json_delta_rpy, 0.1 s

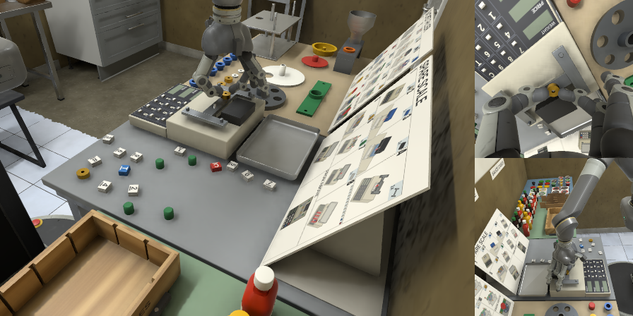R 485 445 94, 2 3 -100, 57 82 4, 15, tips 0 -21 158, 30 95 176, 0 18 161, -30 95 176. Camera 847 -178 470, -35 69 -63, 86 50 7

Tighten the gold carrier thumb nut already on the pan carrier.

{"arm": {"position": {"x": -0.5, "y": 0.7, "z": 1.0}, "grip": 0.00, "thumb": {"thumb_x": 0.0, "thumb_y": -10.0, "thumb_z": 5.0}, "index": {"index_x": 0.0, "index_y": 0.9, "index_z": -0.8}, "middle": {"middle_x": 0.0, "middle_y": 14.0, "middle_z": 8.0}, "ring": {"ring_x": 0.0, "ring_y": 1.4, "ring_z": -1.2}}}
